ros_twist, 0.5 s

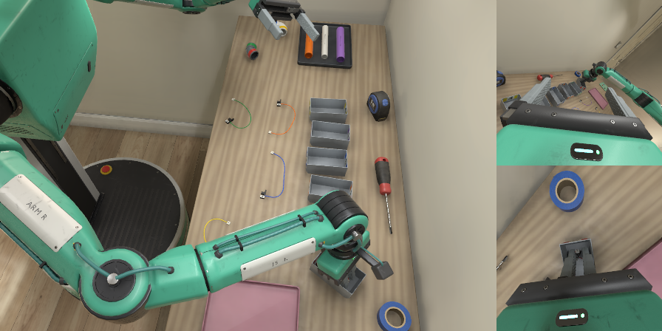R 791 -321 30, 23 -16 -96, -57 -82 0, 14. L 637 133 282, 58 -79 -18, -68 -59 42, 110. Camera 628 -607 828, -8 56 -82, 99 13 -1

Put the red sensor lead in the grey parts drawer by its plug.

right_twist: {linear: {x: -0.006, y: 0.003, z: 0.119}, angular: {x: 0.00, y: 0.00, z: 0.00}}
right_gripper: {position: 0.035}
left_twist: {linear: {x: 0.000, y: 0.000, z: 0.000}, angular: {x: 0.00, y: 0.00, z: 0.00}}
left_gripper: {position: 0.110}
